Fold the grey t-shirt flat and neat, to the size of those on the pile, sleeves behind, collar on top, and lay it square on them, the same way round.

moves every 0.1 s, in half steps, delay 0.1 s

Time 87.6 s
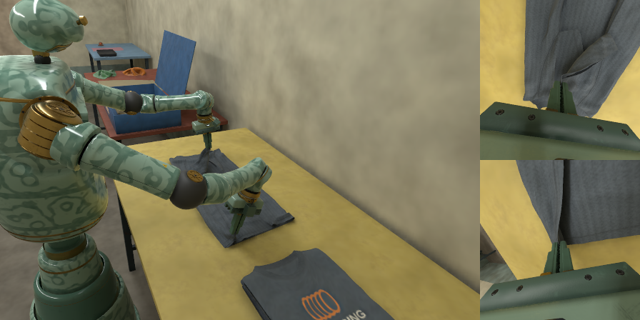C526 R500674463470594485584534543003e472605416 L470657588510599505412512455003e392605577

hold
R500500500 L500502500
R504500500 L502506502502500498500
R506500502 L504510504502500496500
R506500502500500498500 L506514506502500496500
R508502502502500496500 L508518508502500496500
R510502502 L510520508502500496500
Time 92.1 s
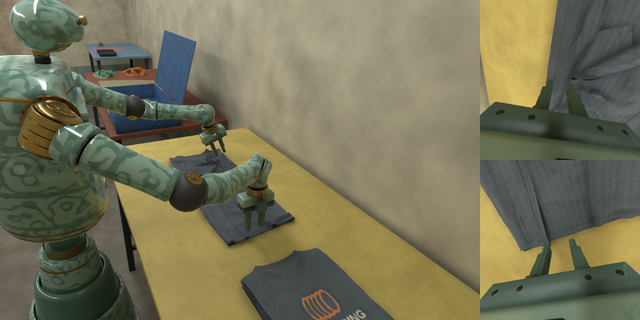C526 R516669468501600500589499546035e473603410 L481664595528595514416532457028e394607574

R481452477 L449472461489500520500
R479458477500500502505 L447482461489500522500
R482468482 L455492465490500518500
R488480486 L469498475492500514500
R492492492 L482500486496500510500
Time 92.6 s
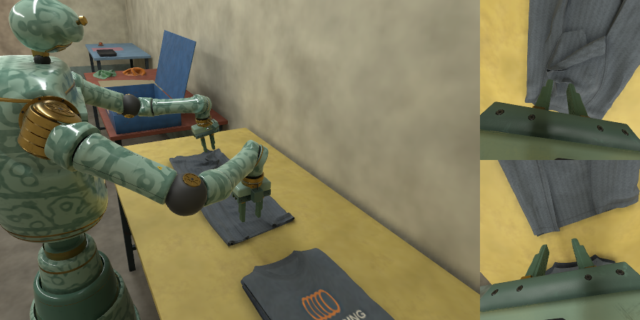C526 R512659463500600500589500546045e474599401 L469660586513599506412515455028e389608577

hold
hold
hold
hold
L498500496500496500500
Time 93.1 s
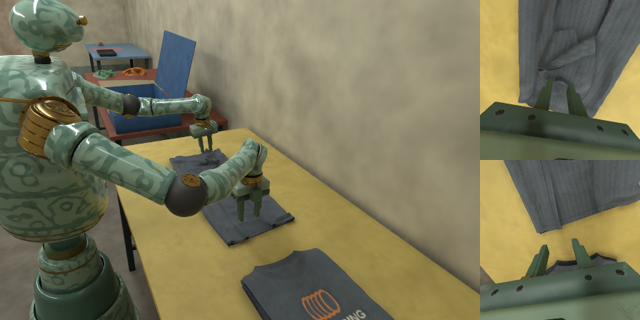C526 R511659463500600500589500546045e474599401 L468660586511599506412512455028e390608577

L496502494498490500500
L492504490498482502500
L490506486498478502500
L490510482498474504500
L488514482498470504500
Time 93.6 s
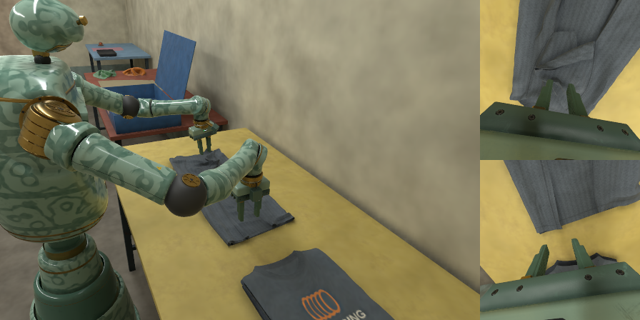C526 R511659463500600500589500546045e474599401 L466662582508600506423510437028e389609576

L489516480498470504500
L491518480496470504500
L491518480496470504500
L490520482496470504500
L491524480496468504500
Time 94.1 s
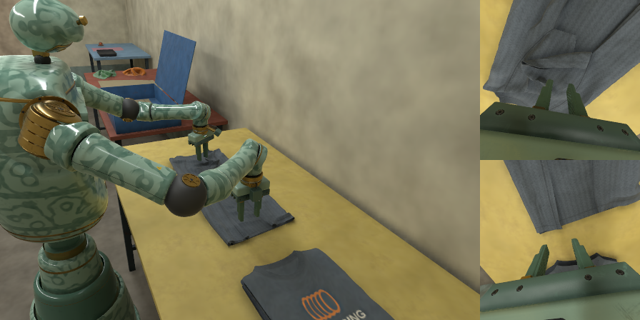C526 R511659463500600500589500546045e474599401 L464667577503600504441505419028e389612574

L491528478494466504500
L491530478494470502500
L492532482494474502500
L496532488496484502500
L500526492500494500500
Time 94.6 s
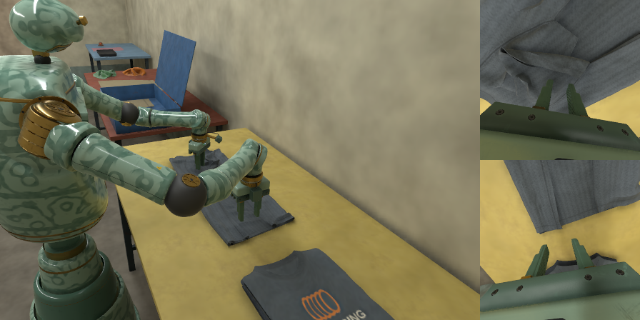C526 R511659463500600500589500546045e474599401 L462675572500600500464500407028e389616571

L502520496
L502514498
L504506498
L510502496
L516498492
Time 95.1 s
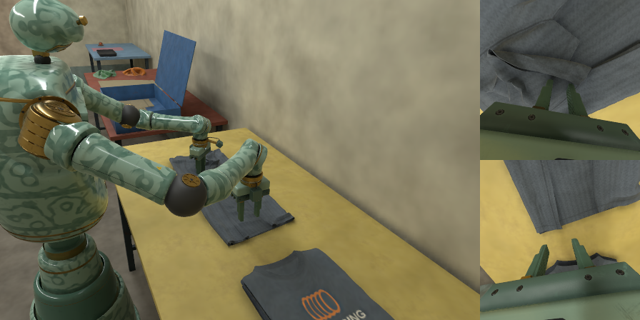C526 R511659463500600500589500546045e474599401 L464679571500600500464500407028e391616568

L520496491
L522496491
L524498491
L524498491
L524498491
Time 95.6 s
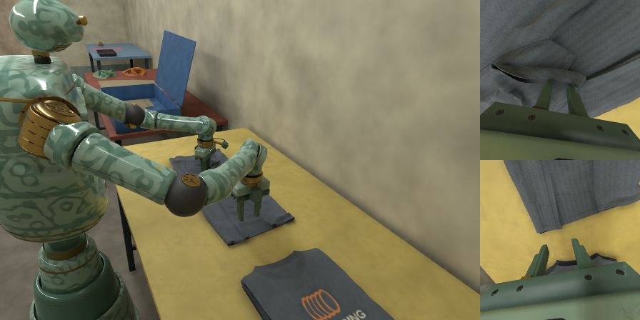C526 R511659463500600500589500546045e474599401 L470679569500600500464500407028e398614564

L524498491
L526496491
L524498491
L524498491
L524498491
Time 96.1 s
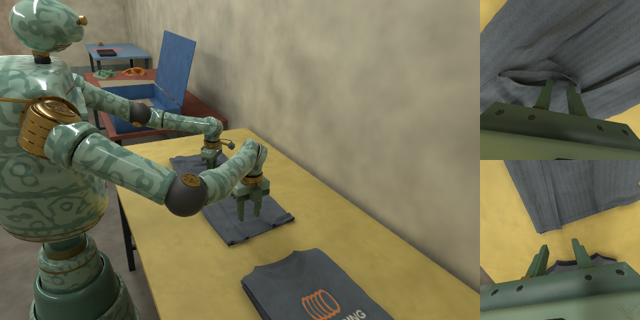C526 R511659463500600500589500546045e474599401 L477679566500600500464500407028e406609557

L526496491
L526498489
L522496491
L514486492504500498500
L512476492506498496500
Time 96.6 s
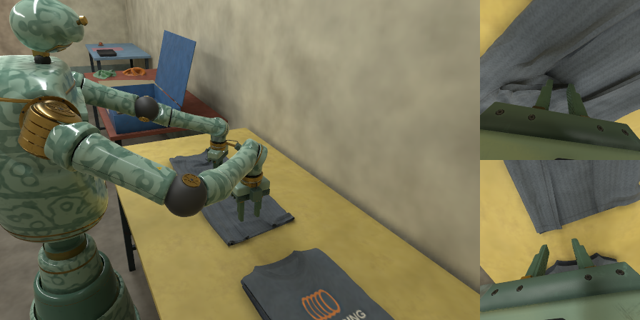C526 R511659463500600500589500546045e474599401 L483677563501600501464501407028e415601547

L508466490508496496500
L506454484508492498500
R500498498 L496450482504488500500
L489454480502484500500
L484466484500486500500
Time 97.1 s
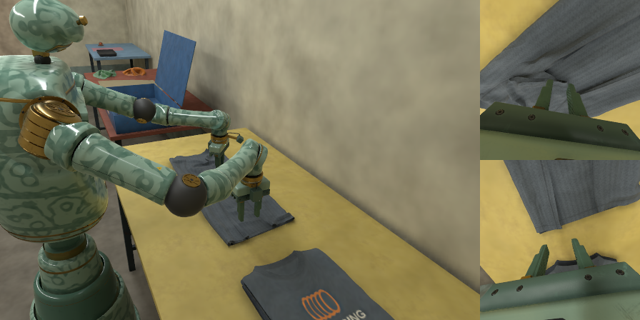C526 R511659463500600500589500546045e474599401 L484665559503600507473507404028e410605554

L486474488500490500500
L492486492
hold
hold
hold
B500496503
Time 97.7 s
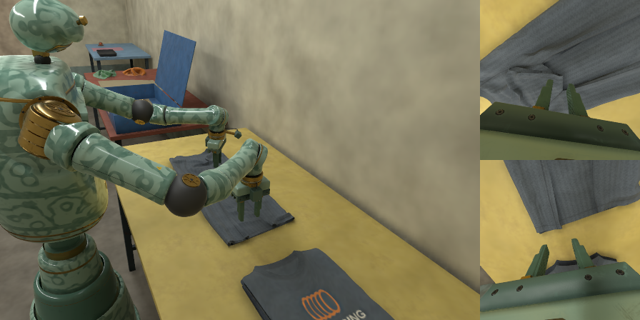C526 R511658463500600500589500546045e474599401 L482662557502600507477507403028e408607556

B500488509
B500479516
L500498496500498500500 B500472521
B500465526
L500500500500500500500 B500459531
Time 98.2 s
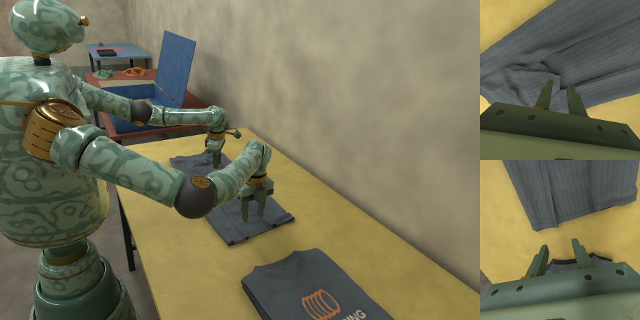C526 R516658462500600500586500550045e483599397 L481662555502600507483507402028e408607548

B501453536
B501449538
B501447540
B501446541
B501446541
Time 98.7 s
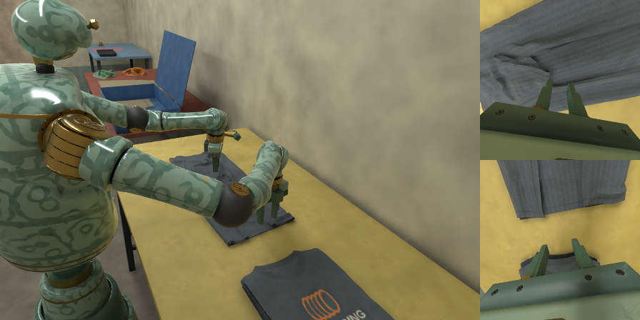C526 R529658460500600500577500564045e506598391 L481662546501600507499507400028e409606529

B501447540
B501450538
B500454535
B500459531
B500465526
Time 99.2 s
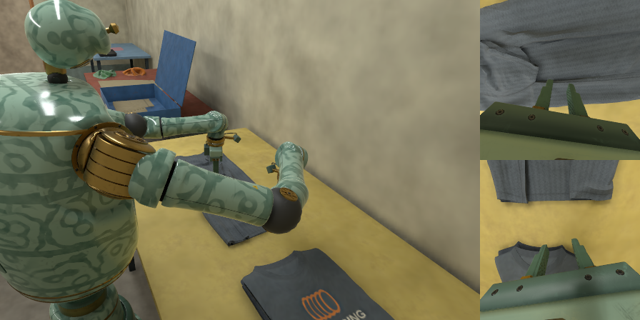C526 R541659460500600500568500573045e528599389 L481662539500600507512507401028e413606512

B500472521
B500480515
B500488509
hold
hold
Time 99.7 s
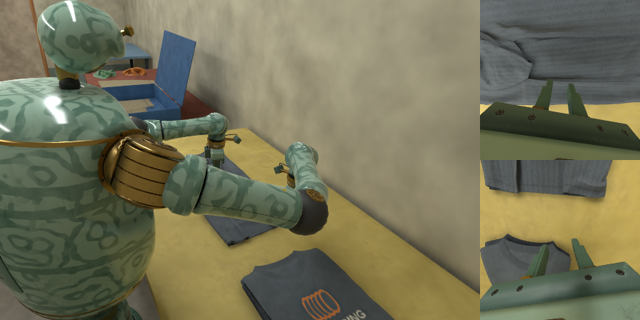C526 R546659461500600500564500577045e536599389 L482662536499600507518507402028e415606505

R498498504500506500500 L498500492
R498500506500512500500 L500498482500498500503
R496500510500518500500 L501498472500496500500
R494500516500524500497 L501498466500494500500
R493500520500528500500 L501500458500494500500
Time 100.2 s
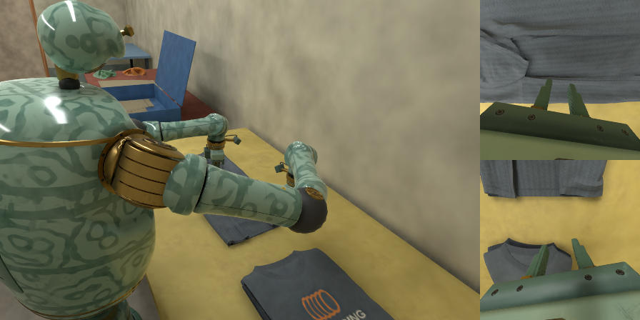C526 R545659463500600500572501570045e535598392 L482662532499600507520507402031e413609505

R495500520500532502500 L503500452500494500500
R495502520500534502500 L503500450500494502500
R495502520500534500500 L503500448500494502503
R493502522500534500500 L505500450500492500500
R493502522500534502500 L505500450500492500500
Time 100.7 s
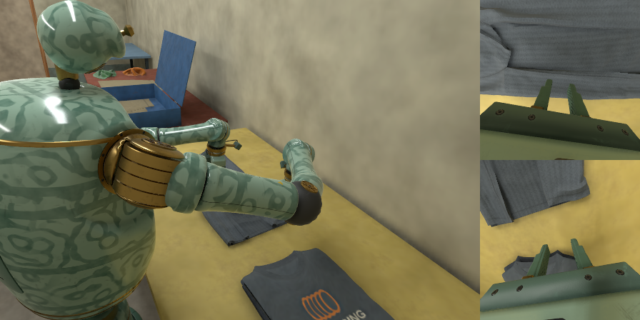C526 R544659468499600499590502544042e533598398 L483662519498600508526508404034e412614502

R495502520500534502500 L505498452500494500500
R498502518500534502500 L507500452500494502500
R495502520500534502500 L509500450500492502500
R495502520500534502497 L509498452500492500500
R498502518500534502500 L509500452500494500500
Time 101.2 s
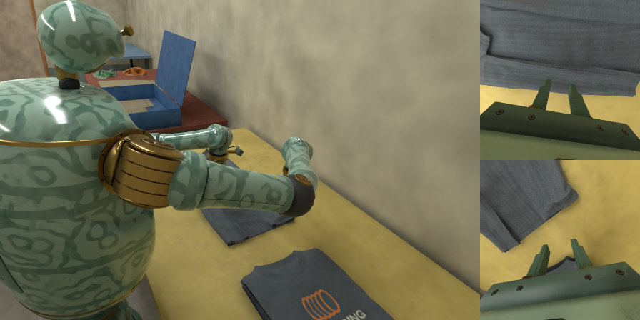C526 R543660474496600499599504512042e531598404 L485662505497600508533509406034e415616498

R498502518500534502500 L511500452500494500500
R498502518502534502500 L513500452500494500500
R498502518502534500500 L513500452500494500500
R498502518500534502500 L513500454500492500500
R500504518500534502500 L515500454500494500500
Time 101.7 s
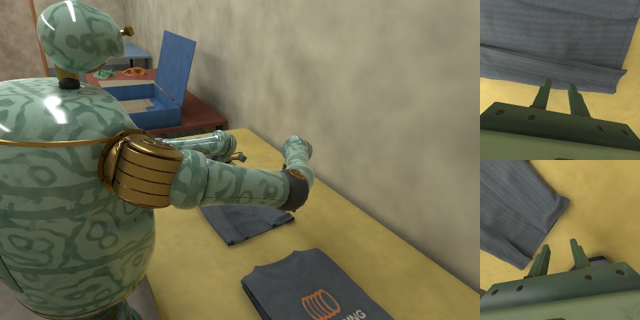C526 R542661480495600501598506479039e529598409 L489663492497600508539509408034e419617492

R500504516502534502500 L515502454502494502500
R500504516502534502500 L515502452502492502500
R500504516502534502500 L515500452500492500500
R500504518502534502500 L515502454500494500500
R500504516502534502500 L515504456502494500500
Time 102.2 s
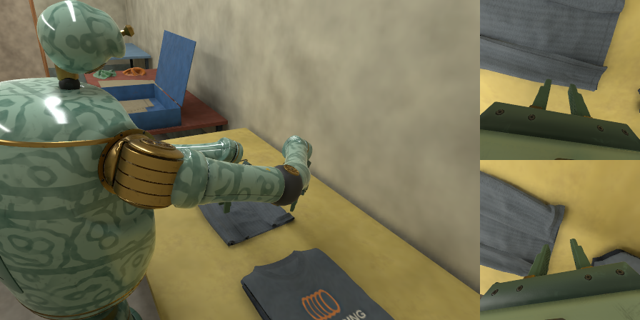C526 R543663484493600504585508448039e526598414 L493663480495600509545510411034e425617485

R500504516502534502500 L517502454502494500500
R502504516502534502500 L517502452502494500500
R502504516504534500500 L517502454500494500500
R500502514504530500500 L517504460500494500500
R500502510502526502500 L515502466502494500500
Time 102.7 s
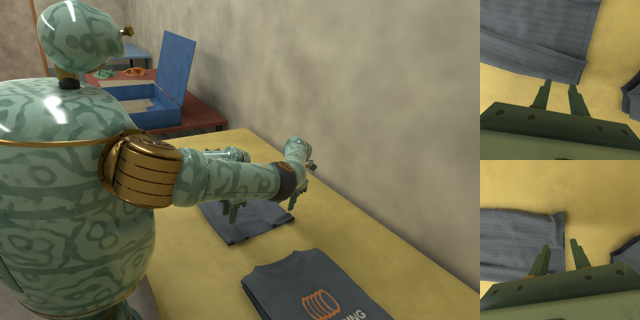C526 R543664489493599508564511424039e524598416 L498664467494599510550511414034e431615476

R502502508502520502500 L511500474
R502502506502514500500 L508500482500498500500
R500500504 L504500490500498500500
hold
hold
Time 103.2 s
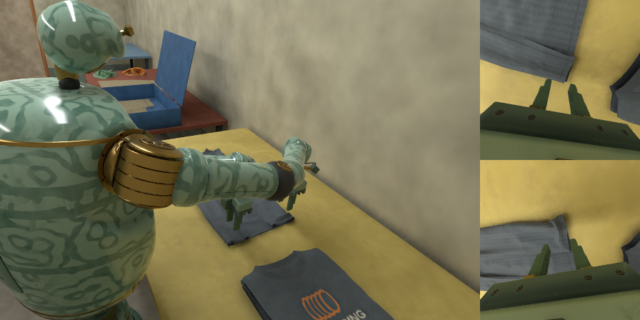C526 R543665491494599510553512416039e523598418 L500665462494599511553512416034e433614473

hold
R498506498 L500504500
R498520498e498536500 L500520500e502522502
R498536500e496566500 L498536498e502542506
R500546500e498574500 L500542502e502550508
R502536500e500566498 L502536502e504546506
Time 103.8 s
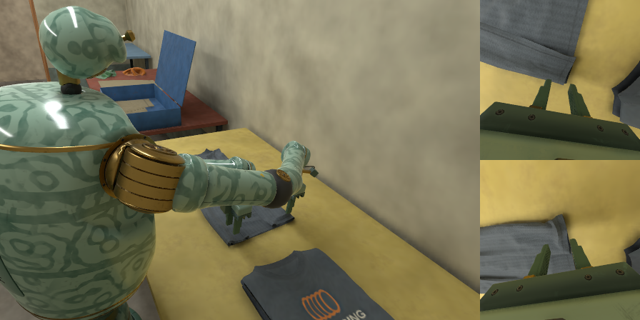C526 R543671491493599510553512416039e523609417 L500671462494599510553512416034e433621473

R500522498e500554498 L498524500e504538506
Re498530500 L498506498e502518504
R498498500
hold
hold
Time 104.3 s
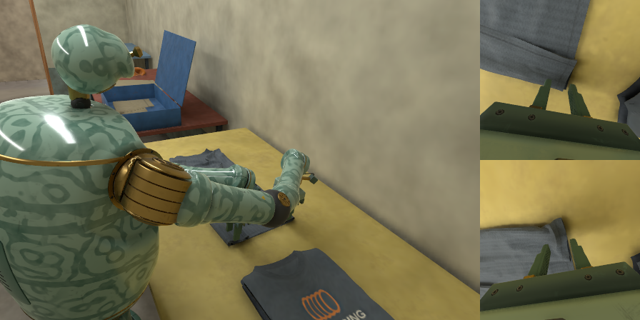C526 R543675491494599510553512416039e522617417 L500675462494599511553512416034e433626474

hold
R502504498 L500504500500500500503
R502506498 L500508498
R502512498498500500500 L502512496
R504516498 L502516496498500500500
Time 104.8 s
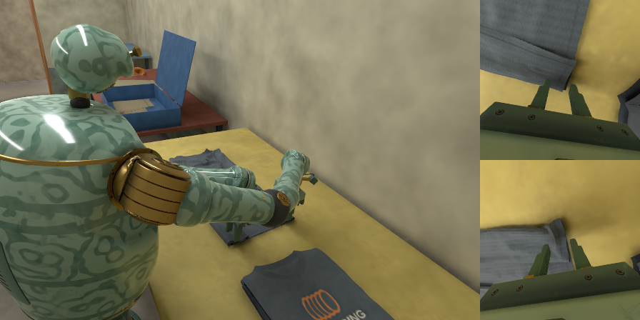C526 R544676491494599510553512416039e522617417 L500676462494599510553512416037e434626474

R504520500 L502520498
R502522500 L500522496
R500522498 L500518496
R500518498 L500514498
R500514500 L500512500
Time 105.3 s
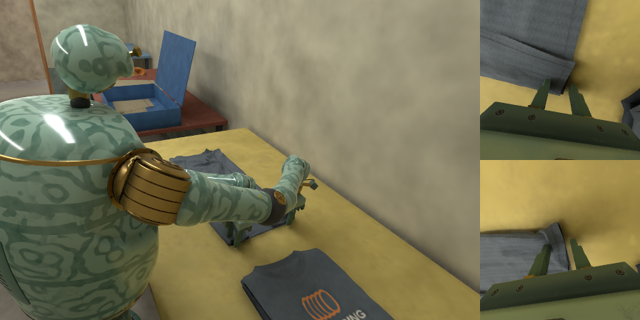C526 R545682490493599510553512416040e520618419 L501682461494599510553512416037e434626472

R498510500 L498508500
R498504500 L498504500
hold
hold
R498504500500502500500
R498504500500502500496 L498504500500500502496
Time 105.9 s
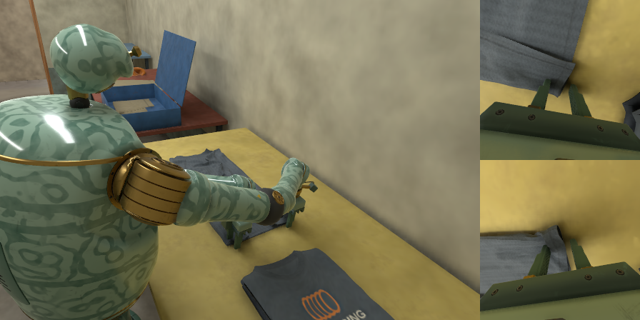C526 R545683490494599509553511416040e520618419 L501683461494599510553511416036e434626472

R496504502 L496504502
R496504504502500502495 L496504504502500502494
R494504506 L494504506
R496504506502500502493 L494504506502500502495
R494504508504500502500 L494504506
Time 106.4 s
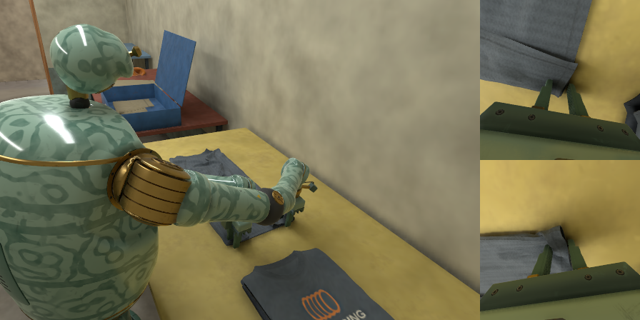C526 R544683491493599510553512416024e519617420 L500683462493599511552513416024e433627472

R496504506504500502495 L496504506504500502494
R496504504504500502500 L496504508504500504500
R496504504504500502495 L496504506504500504496
R496504504504500502500 L494504508
R496504506504500502495 L494504506504500502494
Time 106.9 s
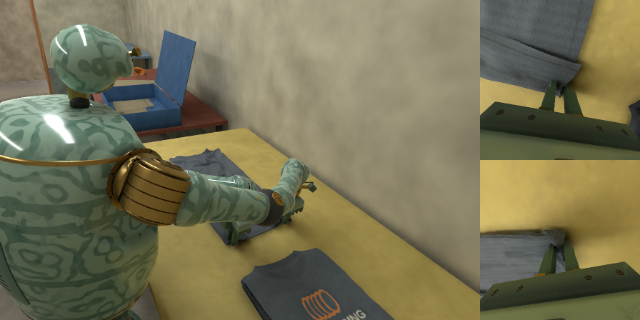C526 R543683493491599514552517417011e519618419 L500683463491599514552516416010e434626472

R496504506504500504500 L496504506504498504500
R496504504502500502494 L496506506504498504495
R496504504502500500495 L496504506502500502495
R498506504500500500500 L496506506
hold
